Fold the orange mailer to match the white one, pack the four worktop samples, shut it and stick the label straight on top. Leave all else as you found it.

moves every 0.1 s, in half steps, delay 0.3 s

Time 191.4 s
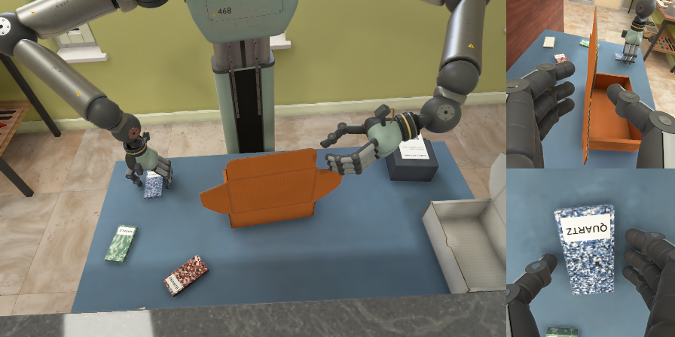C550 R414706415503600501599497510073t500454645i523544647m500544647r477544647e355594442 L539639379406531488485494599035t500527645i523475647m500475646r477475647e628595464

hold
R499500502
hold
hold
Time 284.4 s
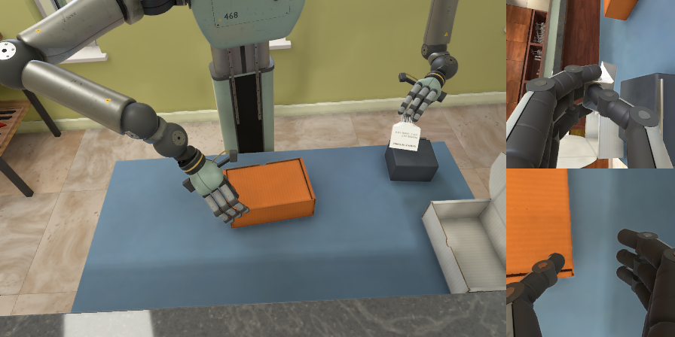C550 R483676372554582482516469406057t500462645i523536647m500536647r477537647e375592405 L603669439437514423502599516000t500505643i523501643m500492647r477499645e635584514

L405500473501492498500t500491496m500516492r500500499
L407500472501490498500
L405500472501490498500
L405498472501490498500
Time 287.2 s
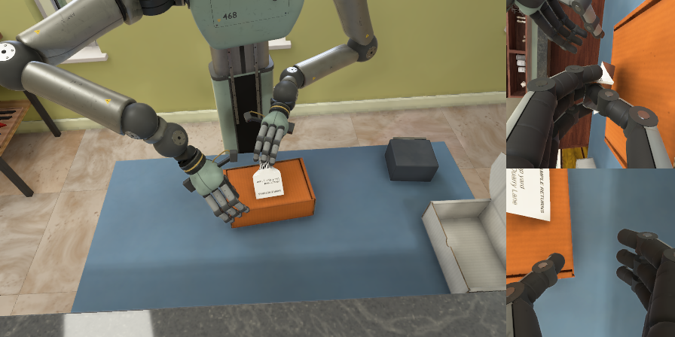C550 R485676373554582482516469406057t500462645i523536647m500536647r477537647e378592403 L502675405471524407496596526000t500505644i523502643m500492647r477499645e586657514

R541498516e532510477 L501508503521500503500
R541498516 L499508502527500503500
R537498514 L499508502531500505500
R525498509 L502504501521500503500t500491496m500519490
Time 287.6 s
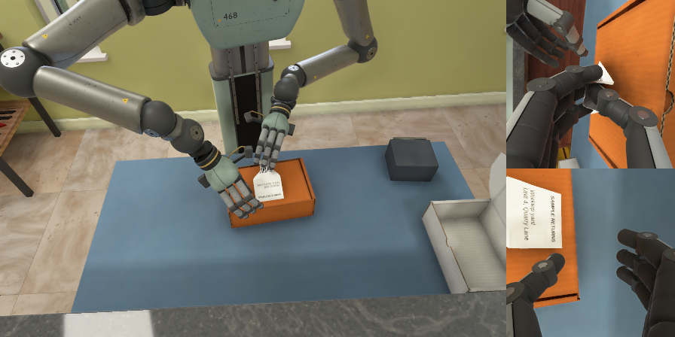C550 R494676376554582481515469406057t500462645i523536647m500536647r477537647e385593398 L502677405470537412493591540000t500505644i523502643m500492647r477499645e585658513

L502500501508500501500
hold
hold
hold
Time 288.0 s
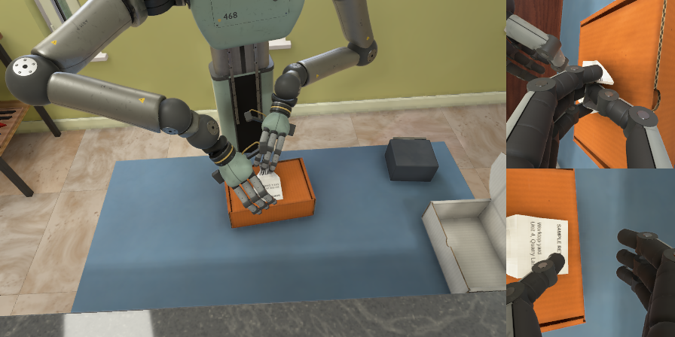C550 R501676378554582481515469406057t500462645i523536647m500536647r477537647e389594395 L502679405469551419491583555000t500505644i523502643m500492647r477499646e585659510

hold
L503500503
R504500502
hold
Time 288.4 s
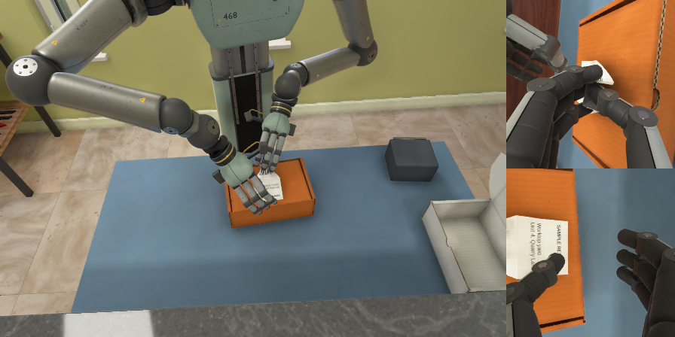C550 R500676378554582481515469406057t500462645i523536647m500536647r477537647e389594395 L502679405469551420491583556000t500505644i523502643m500492647r477499646e585659510

R501498503
hold
hold
R509506504 L499498502498498504500
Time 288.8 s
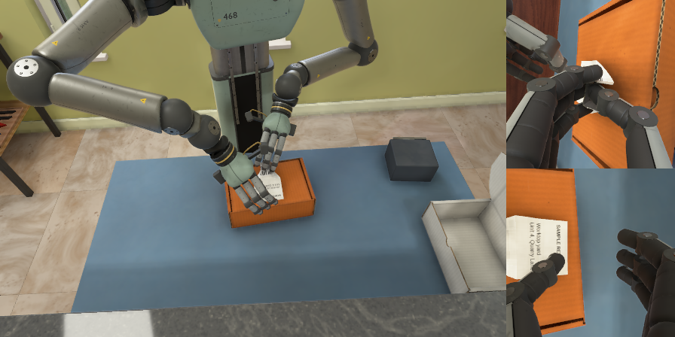C550 R501676378554582481515469406057t500462645i523536647m500536647r477537647e389594395 L502679405469551420491583556000t500505644i523502643m500492647r477499646e585658510

R518516508 L499498502498494505500
R524520510 L500500500499492508500
R522516510499500502500 L500500500499494508500
R513508506 L500498500498496504500
R505502504 L500498500499498502500
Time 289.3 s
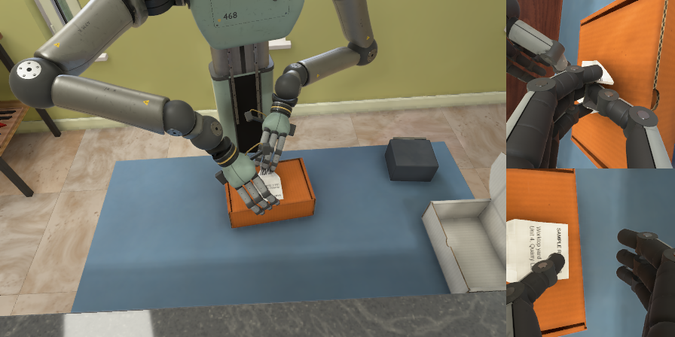C550 R503679379554582482515469406057t500462645i523536647m500536647r477537647e392597393 L502679405470549418487583555000t500505644i523502643m500492647r477499646e584659511

L499498502
hold
hold
R500502500
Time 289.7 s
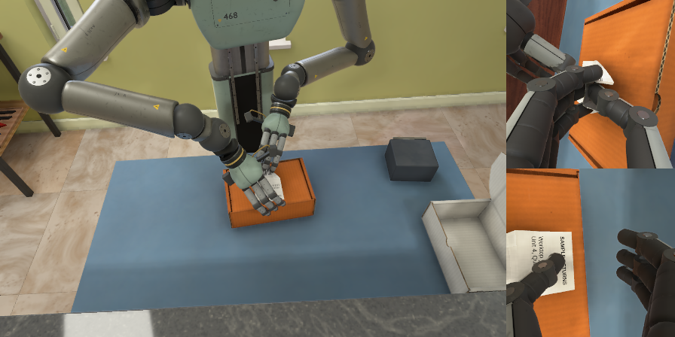C550 R505680379553583481515469406057t500462645i523536647m500536647r477537647e394598392 L502679405470548417483583554000t500505644i523502643m500492647r477499646e584659512

R500506500
R499510502
R501508503
R501508503 Lt500492496r500499500
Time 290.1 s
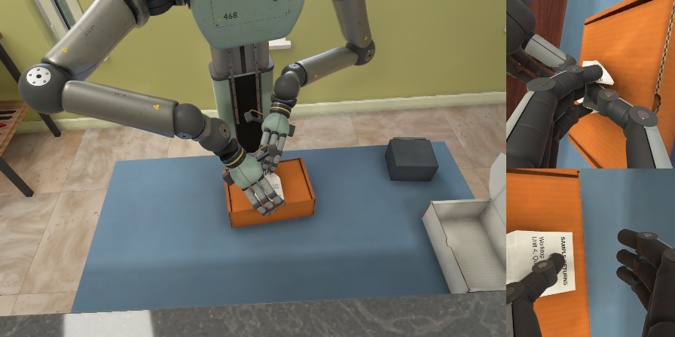C550 R505681379553583481515469406057t500462645i523536647m500536647r477537647e394598392 L502679405470548417483583554000t500505644i523502643m500492647r477499646e584659512

R501508503
R501498503
R500496500
hold
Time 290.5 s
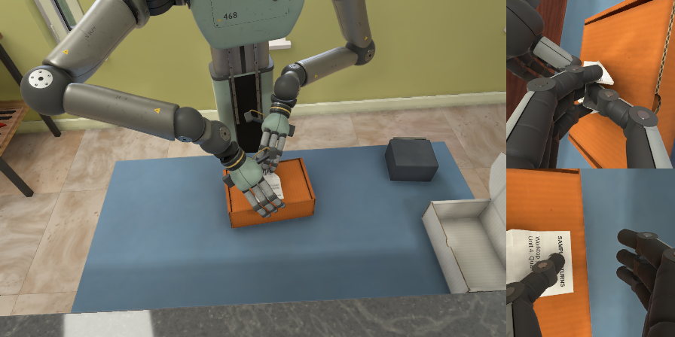C550 R505683379553582481515469406056t500463645i523536647m500536647r477537647e394599393 L502679405470548417483583554000t500505644i523503643m500493647r477498646e584659512

hold
hold
hold
R501506503 Lt500494497m500515492
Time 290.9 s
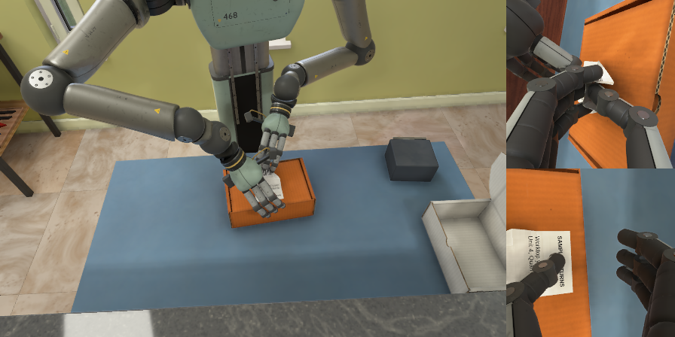C550 R505683379553583481515469406056t500463645i523536647m500536647r477537647e394599393 L502679405470548417483583554000t500505644i523503643m500492647r477498645e584659512

R501512503 Lt500498499m500506497
Lt500501500m500499500
R499510502 L500498500i500499500r500499500
Rt500498501 L501498498t500501500i500498500m500499500
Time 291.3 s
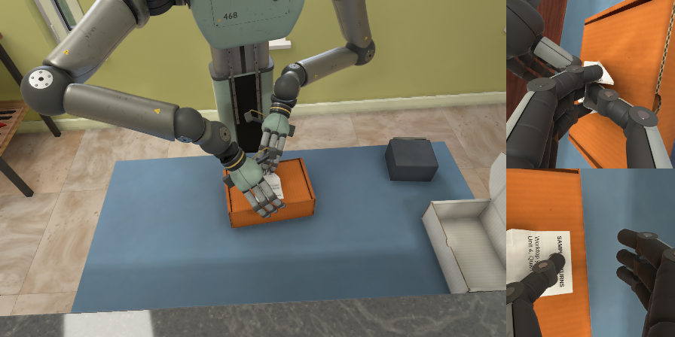C550 R506683379554582482515469406055t500463645i523536647m500536647r477537647e394600393 L502679405470548417483583554000t500505644i523503643m500493647r477498645e584659511

Rt500497501 L501496498t500501500m500499500r500498500
Rt500496501 L502494496t500504500i500496500m500498499r500496500
L502494496t500508500i500489501m500495499r500490500
Rt500495501 L502494496t500514500i500486502m500492499r500488501
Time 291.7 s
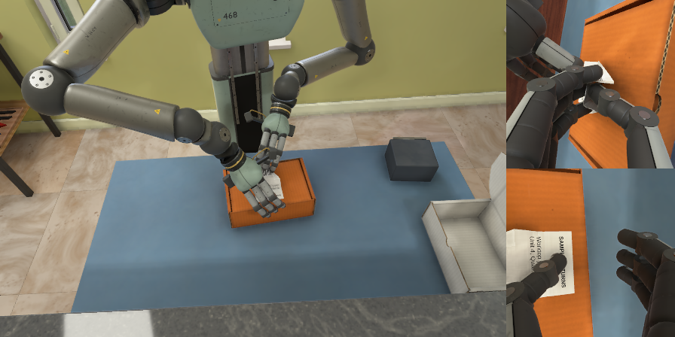C550 R506683380554583482515470406054t500465644i523536647m500536647r477537647e394600393 L502679405470548417483583554000t500506644i523502643m500490647r477497645e584659511

L502492496t500518500i500482503m500490500r500486501
Rt500495502 L502492496t500521500i500481503m500489500r500487501
Rt500494502 L502494496t500522500i500485502m500490501r500488501
L501496498t500518499i500491501m500493500
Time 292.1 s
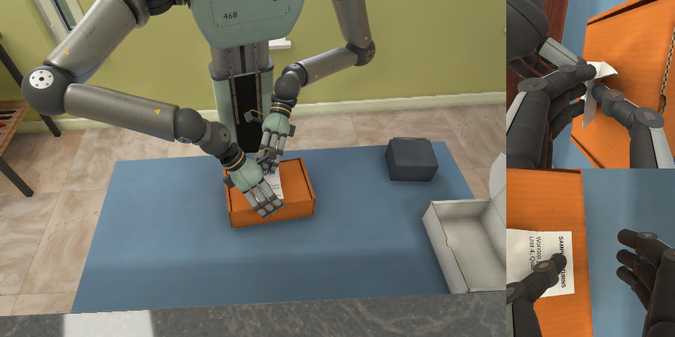C550 R506683380554583482515470406054t500464644i523536647m500536647r477537647e394600393 L502678404470548417483583554012t500514644i523491644m500485646r477488646e584659510

L501496498
Rt500494501 Lt500507500m500499500
L498498499t500502501
Rt500494501 Lt500498502
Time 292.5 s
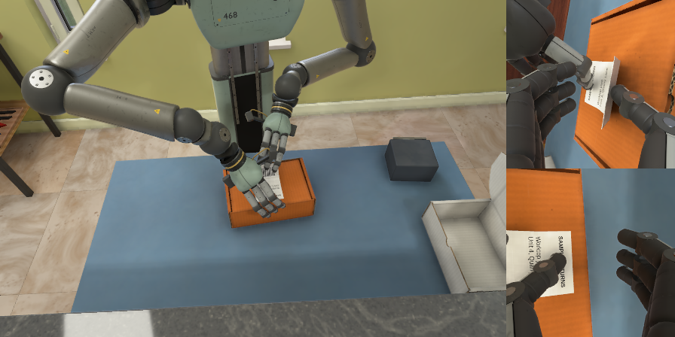C550 R505683379554583482515470406055t500464645i523536647m500536647r477537647e394599393 L503677403470548417483583554043t500535644i523475646m500475647r477475647e584659510

Rt500493501 Lt500496502
Lt500494501
Lt500494501
Lt500494501
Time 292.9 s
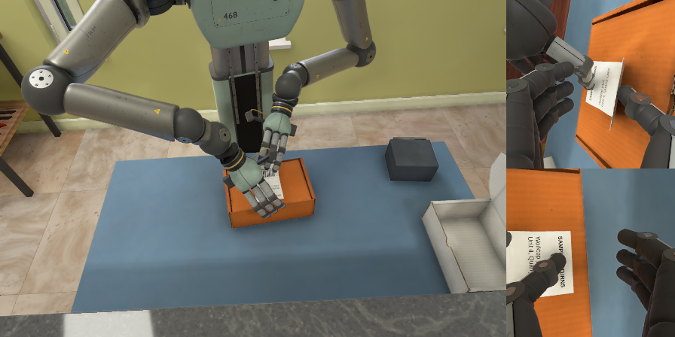C550 R505683379554583482515470406055t500463645i523536647m500536647r477537647e394599393 L503677402470548417483583554046t500538644i523474646m500474647r477474647e584659509

Rt500493501 Lt500494501
Lt500495500
hold
Lt500498500
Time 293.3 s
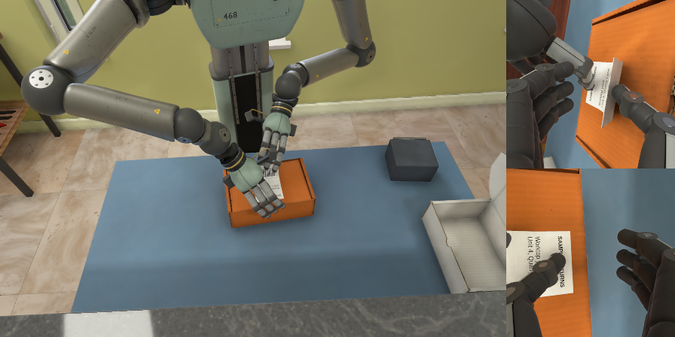C550 R506683379554583482515470406056t500463645i523536647m500536647r477537647e394599393 L502677402470548417483583554039t500531645i523474646m500474647r477474647e584659509

Rt500492501
Lt500499500
L501500503
L501500512t500500499
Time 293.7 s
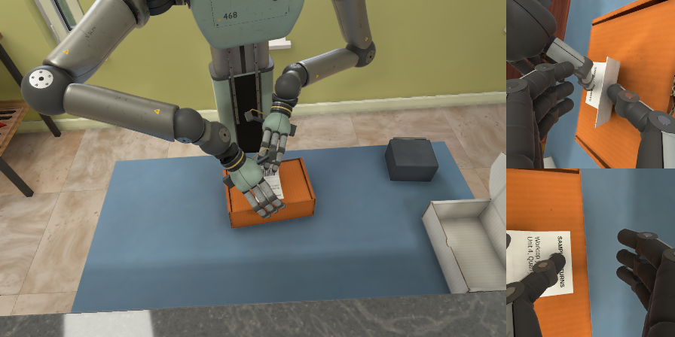C550 R506683379554582482515470406056t500463645i523536647m500536647r477537647e394599393 L502677402470548417483583554035t500527645i523474646m500474647r477474647e584659509

L504500521
L504500526t500501499
L504500526t500501500
L504500526
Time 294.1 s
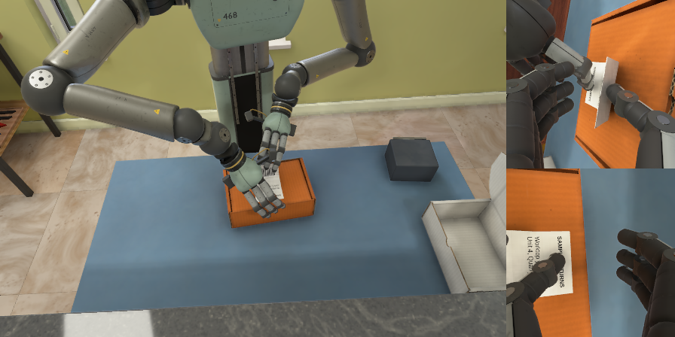C550 R506683379554582482515470406056t500462645i523536647m500536647r477537647e394599393 L502677404470548417483583554035t500527645i523474646m500474647r477474647e584659511

L511500525
L542494523493502497500
L578486521485504494500
R500506504 L597486514484504493500
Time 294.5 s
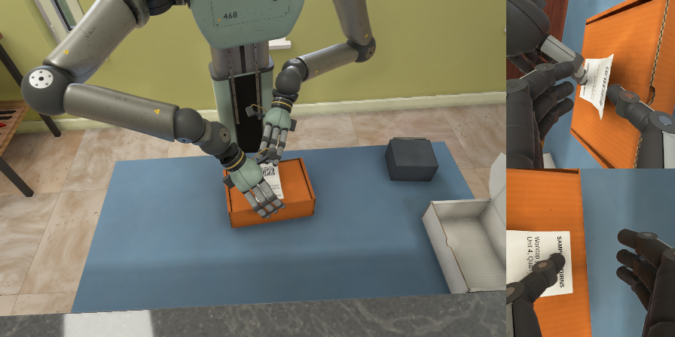C550 R506683379554582482515470406056t500463645i523536647m500536647r477537647e394599393 L503677409470548417483583554036t500527645i523474646m500474647r477474647e586657516

R500498504 L602490507482504492500
R500492504 L600494502482504492500e597410497
R498486505499498502500 L598494500484502493500t500502500i500498500m500498500r500498500e585410491
R495486515504492515500t500501500 L597494497485502494500t500505500i500495500m500495500r500495500
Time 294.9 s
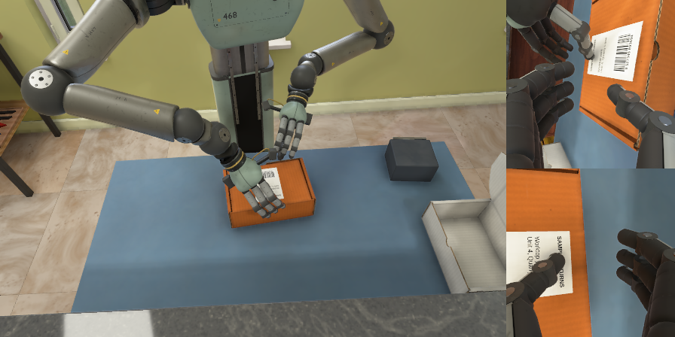C550 R506683379553583482515470406057t500462645i523536647m500536647r477537647e394599393 L520675413470541414488588546036t500527645i523474646m500474647r477474647e607642519

R492492527507486529500t500505499 L597494497489502495500t500509500i500491500m500492500r500492500
R493496532510484537500t500506499 L599496498t500511500i500489500m500489500r500490500
R491496531512484538500 L593496497m500492500
R492494529514482537500e589464467 L557496499
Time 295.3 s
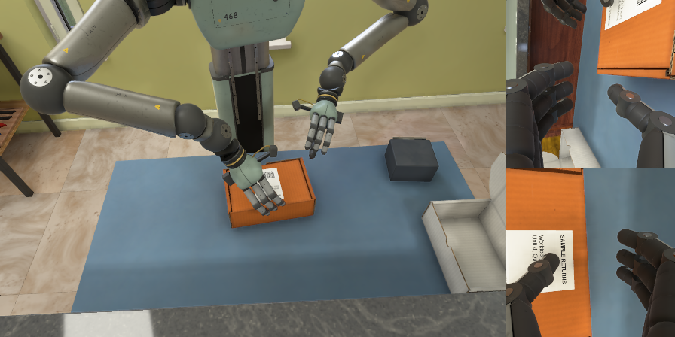C550 R505681382548587486521473406062t500457646i523536647m500536647r477537647e400595389 L542673412470532410494593535041t500530645i523472647m500471647r477471647e624622518

R492496529514482537500e589464471
R491494531514482537500
R491492531517482536500e597464484
R493494530518482534500e599450489
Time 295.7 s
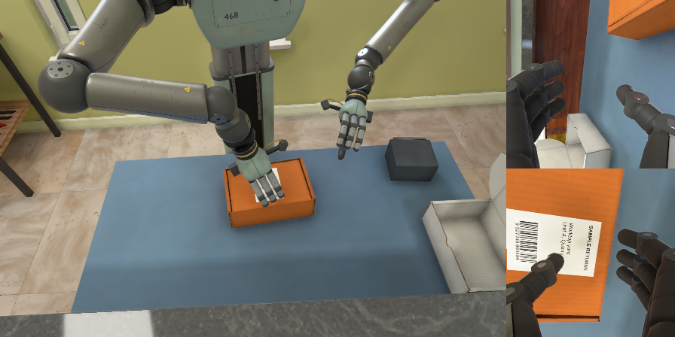C550 R503680388523597499539489408057t500461645i523536647m500536647r477537647e418588382 L558673411470531410494594534058t500539645i523462646m500463647r477463647e630610516

R498494525518484530500e594446495 L499500502
R497496516512490518500e559466500
Re522486501
hold
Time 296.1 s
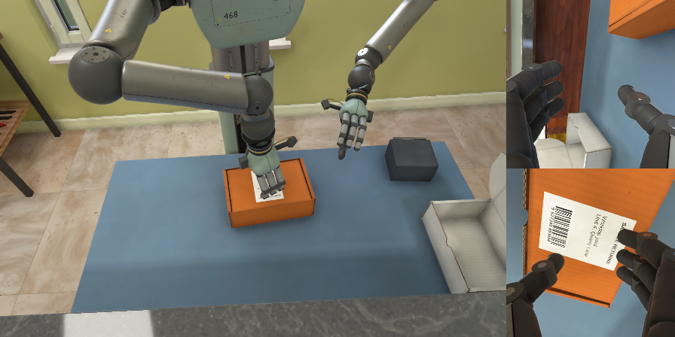C550 R501680394497599512551512415057t500462645i523536647m500536647r477537647e438579380 L558673412470531410494594534059t500539645i523462646m500463647r477463647e629610516

hold
hold
hold
R500512500
